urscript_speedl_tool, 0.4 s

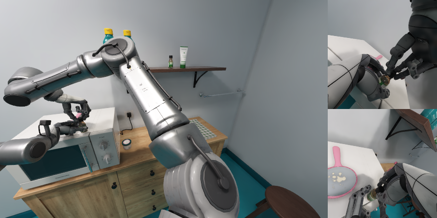R -424 273 493, 0 100 0, 51 0 86, 14, tips 16 34 134, 26 65 136, 7 64 135, -11 47 60. L -429 316 487, 47 33 81, 86 0 -50, 44, tips 14 -20 134, 26 -81 136, 7 -81 135, -11 -45 67. Camera 1425, 0 41 91, 100 0 0

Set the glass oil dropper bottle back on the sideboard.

speedl(in_tool([0.000, 0.005, -0.021, 0.00, 0.00, 0.00]), a=5) # right
rq_move(254) # right
set_thumb([0.000, 0.000, 0.000]) # right
set_index([0.000, 0.000, 0.000]) # right
set_middle([0.000, 0.000, 0.000]) # right
set_ring([0.000, 0.000, 0.000]) # right
speedl(in_tool([-0.001, -0.001, -0.067, 0.00, 0.00, 0.00]), a=5) # left
rq_move(137) # left
set_thumb([0.000, 0.006, -0.002]) # left
set_index([-0.002, -0.005, 0.001]) # left
set_middle([0.000, -0.004, 0.000]) # left
set_ring([0.000, 0.000, 0.002]) # left
